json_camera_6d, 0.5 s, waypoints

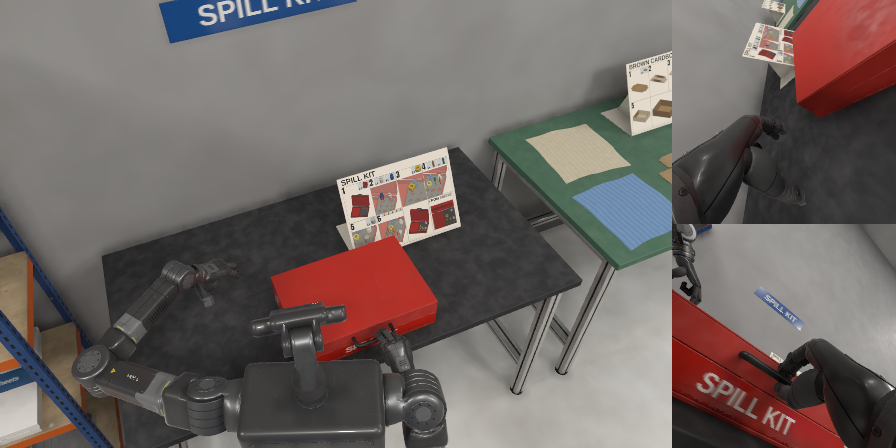R 131 333 1624, -33 -38 87, -17 -88 -45, 1, tips 15 39 124, 23 55 125, 6 55 125, -10 41 58, -22 41 53. L -347 188 1684, -5 50 86, -72 58 -38, 90, tips 15 6 125, 24 -99 126, 6 -99 126, -10 -40 66, -21 -39 60. Base. Camera 1484, -5 -70 -71
{"right": {"position": [0.131, 0.333, 1.624], "rotation": [-0.928, 0.299, -0.222, -0.175, -0.876, -0.449], "gripper": 0.001, "thumb": [0.015, 0.039, 0.124], "index": [0.023, 0.055, 0.125], "middle": [0.006, 0.055, 0.125], "ring": [-0.010, 0.041, 0.058], "little": [-0.022, 0.041, 0.053]}, "left": {"position": [-0.347, 0.188, 1.684], "rotation": [0.691, 0.642, -0.333, -0.721, 0.579, -0.381], "gripper": 0.090, "thumb": [0.015, 0.006, 0.125], "index": [0.024, -0.099, 0.126], "middle": [0.006, -0.099, 0.126], "ring": [-0.010, -0.040, 0.066], "little": [-0.021, -0.039, 0.060]}, "base": [0.000, 0.000, 0.000]}

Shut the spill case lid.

{"right": {"position": [0.132, 0.337, 1.626], "rotation": [-0.928, 0.299, -0.222, -0.176, -0.877, -0.447], "gripper": 0.000, "thumb": [0.015, 0.042, 0.123], "index": [0.023, 0.051, 0.123], "middle": [0.006, 0.054, 0.125], "ring": [-0.010, 0.042, 0.058], "little": [-0.022, 0.041, 0.052]}, "left": {"position": [-0.347, 0.188, 1.684], "rotation": [0.691, 0.641, -0.334, -0.721, 0.578, -0.381], "gripper": 0.089, "thumb": [0.015, 0.005, 0.125], "index": [0.024, -0.099, 0.126], "middle": [0.006, -0.099, 0.126], "ring": [-0.010, -0.040, 0.066], "little": [-0.021, -0.039, 0.059]}, "base": [0.000, 0.000, 0.000]}
